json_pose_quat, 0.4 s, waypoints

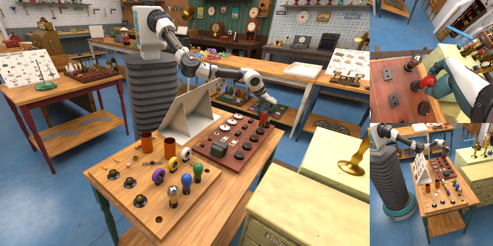R 428 -682 119, 0 -3 -100, 94 -34 1, 32, tips 16 21 124, 23 67 126, 7 69 125, -10 43 56, -22 42 51. Base. Camera -311 -1357 597, 32 79 -51, 93 -37 1
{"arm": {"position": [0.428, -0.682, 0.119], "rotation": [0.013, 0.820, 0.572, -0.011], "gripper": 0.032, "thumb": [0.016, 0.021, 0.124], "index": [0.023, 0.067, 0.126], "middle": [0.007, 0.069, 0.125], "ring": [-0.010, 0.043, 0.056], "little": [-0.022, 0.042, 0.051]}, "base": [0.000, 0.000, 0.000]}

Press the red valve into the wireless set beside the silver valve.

{"arm": {"position": [0.428, -0.682, 0.115], "gripper": 0.018, "thumb": [0.016, 0.037, 0.121], "index": [0.023, 0.060, 0.124], "middle": [0.006, 0.063, 0.123], "little": [-0.021, 0.041, 0.052]}, "base": [0.000, 0.000, 0.001]}
